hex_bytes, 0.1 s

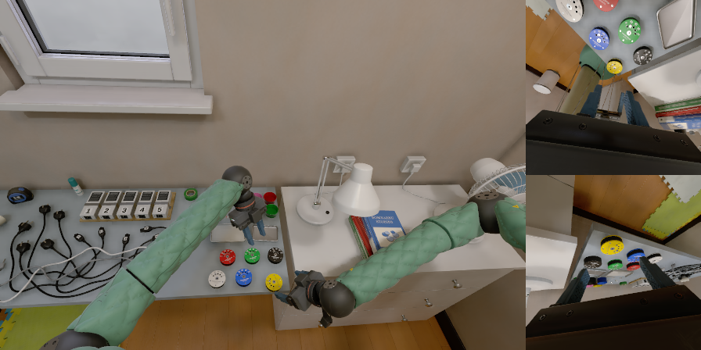R 140 820 327, -45 77 46, -71 0 -70, 90. L 28 713 434, 32 89 -33, 71 0 70, 40. Camera 1719, 5 70 71, 100 -7 0

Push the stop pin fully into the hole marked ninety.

done
